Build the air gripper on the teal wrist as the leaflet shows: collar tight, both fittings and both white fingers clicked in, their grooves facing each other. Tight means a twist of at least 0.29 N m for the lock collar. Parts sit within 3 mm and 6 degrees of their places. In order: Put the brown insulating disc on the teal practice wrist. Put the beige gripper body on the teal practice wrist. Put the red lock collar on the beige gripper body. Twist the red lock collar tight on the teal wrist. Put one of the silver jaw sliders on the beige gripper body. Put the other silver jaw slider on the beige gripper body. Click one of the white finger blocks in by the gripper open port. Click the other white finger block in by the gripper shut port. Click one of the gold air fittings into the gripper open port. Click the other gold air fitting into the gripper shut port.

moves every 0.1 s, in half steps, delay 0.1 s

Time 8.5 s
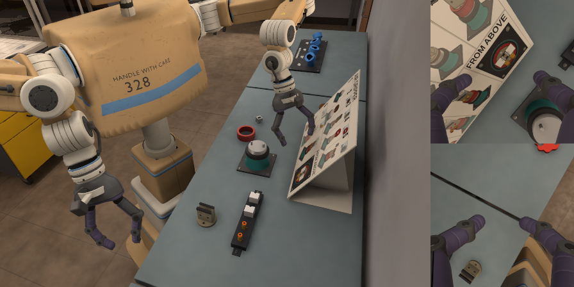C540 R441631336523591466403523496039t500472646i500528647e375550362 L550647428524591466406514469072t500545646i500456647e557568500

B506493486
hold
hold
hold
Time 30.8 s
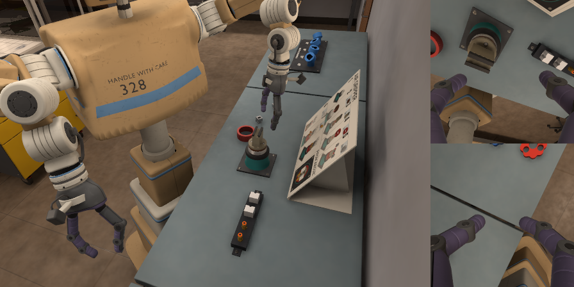C540 R435631333522591465403523500039t500472646i500528647e369549361 L532635442490599491523493403085t500551646i500450647e555552499

L551464429470410482500
L554476427467414484500
L548494435469432489500
L540510446473450493500e496512467
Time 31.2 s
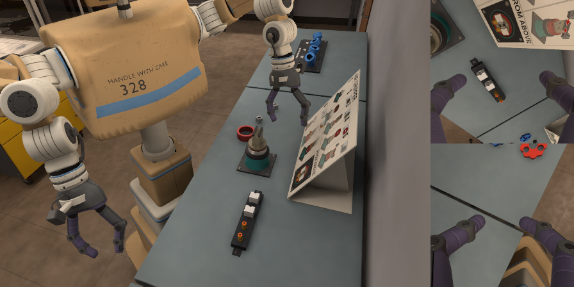C540 R435630333522591465403523500039t500472646i500528647e369549361 L543628426514595471573470438085t500551646i500450647e552548496

L523512472484472496500
L508506492
hold
hold
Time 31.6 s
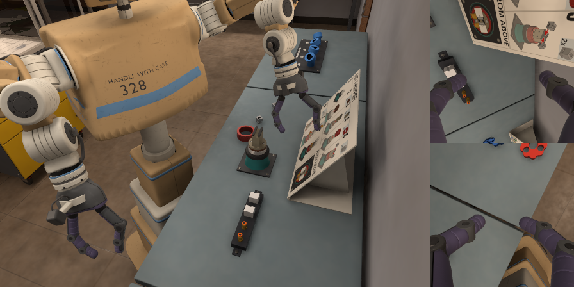C540 R435631333522591465403523500039t500472646i500528647e369549361 L548630421522591466581464454085t500551646i500450647e552550492

hold
hold
L499498501
hold
L497498503
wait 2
L499498501 B500500501
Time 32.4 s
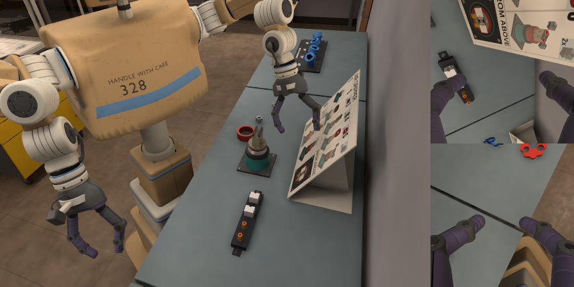C540 R435630333522591465403523500039t500472646i500528647e369549361 L548630421522591466581463454085t500551646i500450647e552550492

B496498509
B490496524
L497496506499500499500 B483493541
B477490556
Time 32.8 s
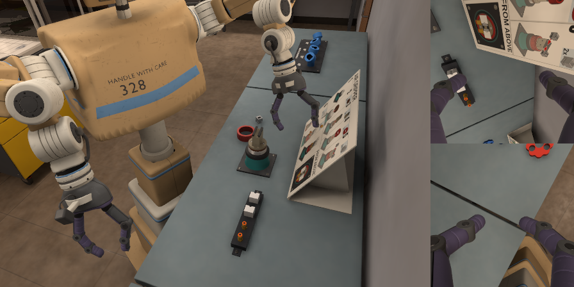C540 R439631334523591466403523495039t500472646i500528647e371549360 L548631427524592467583464458085t500551646i500450647e549550496

B473488565
B471487569
B472488566
B475489561
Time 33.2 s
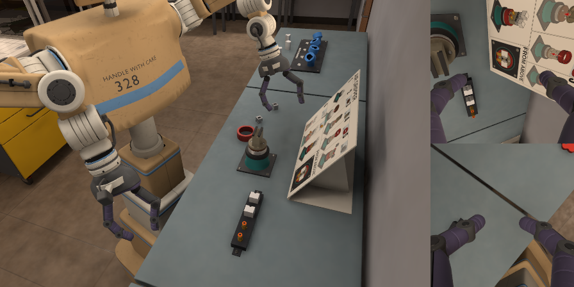C540 R453630344529591471405523477039t500472646i500528647e381549356 L543630455530591472589463474085t500551646i500450647e533550522

B480491548
B486494532
B494498514
hold
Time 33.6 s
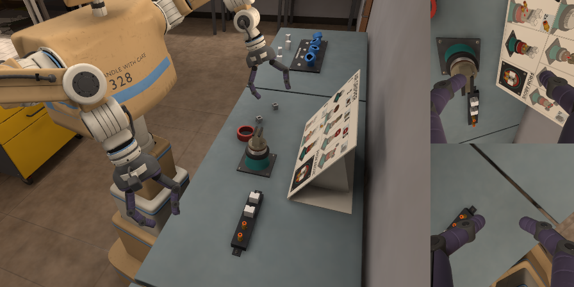C540 R462630352532591475409523466039t500472646i500528647e391549355 L537630473533591475592463485085t500551646i500450647e517550540

hold
hold
hold
L483518514501496504500
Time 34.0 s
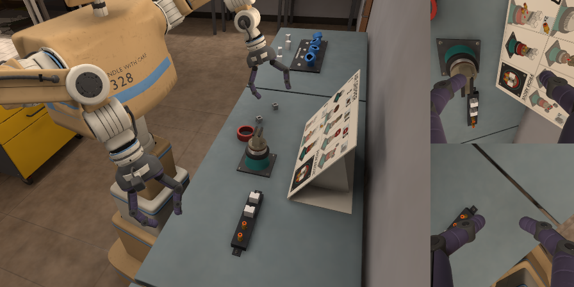C540 R462631352532591475409523466039t500472646i500528647e391549355 L537631473533591476592463485085t500551646i500450647e516550541

L475544525504492510500
L463564537506488517500
L455570545507484518500
L448574549508480523500
